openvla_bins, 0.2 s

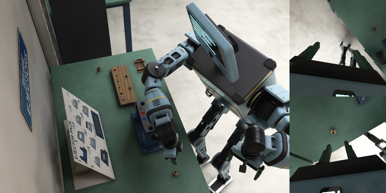R 141 279 1548, 25 64 72, 19 -77 62, 42. L 392 284 1355, 2 63 77, -74 -51 44, 110. Base. Camera 1510, -1 -64 -77

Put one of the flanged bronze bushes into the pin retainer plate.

133 153 144 128 139 136 96 128 128 128 128 128 128 255 128 128 128
